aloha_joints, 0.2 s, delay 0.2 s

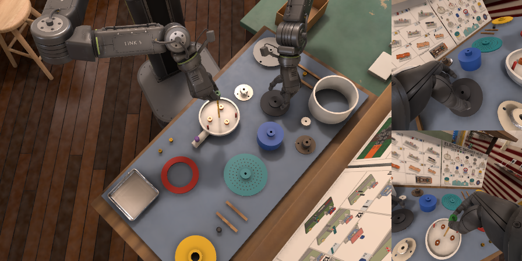R joints 109 31 -107 108 60 -64 113, 563 -31 1042, 11 37 -92, 95 -30 0, 6, tips 13 25 104, 14 50 105, 6 38 52, -9 35 47, -18 35 43. L joints 92 47 -112 93 68 -31 66, 606 156 912, -2 -38 -93, -100 5 0, 42, tips 13 -2 105, 13 -77 105, 5 -37 62, -8 -34 55, -18 -33 50. Torso joints 714. Base. Camera 983 -206 1904, -37 8 -92, 45 89 -11
[1.609, 0.817, -1.948, 1.629, 1.188, -0.538, 1.154, 0.52, 0.013, -0.002, 0.105, 0.013, -0.077, 0.105, 0.005, -0.037, 0.062, -0.008, -0.034, 0.055, -0.018, -0.033, 0.050, 1.896, 0.542, -1.872, 1.893, 1.054, -1.115, 1.974, 0.08, 0.013, 0.025, 0.104, 0.014, 0.050, 0.105, 0.006, 0.038, 0.052, -0.009, 0.035, 0.047, -0.018, 0.035, 0.043, 0.714, 0.000, 0.000, 0.000]

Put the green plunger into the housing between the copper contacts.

[1.609, 0.818, -1.948, 1.630, 1.187, -0.539, 1.155, 0.52, 0.013, -0.002, 0.105, 0.013, -0.076, 0.105, 0.005, -0.037, 0.062, -0.008, -0.034, 0.055, -0.017, -0.033, 0.050, 1.864, 0.545, -1.885, 1.895, 1.010, -1.104, 1.994, 0.00, 0.014, 0.035, 0.101, 0.015, 0.039, 0.102, 0.006, 0.038, 0.052, -0.009, 0.035, 0.047, -0.018, 0.035, 0.043, 0.714, 0.000, 0.000, 0.000]
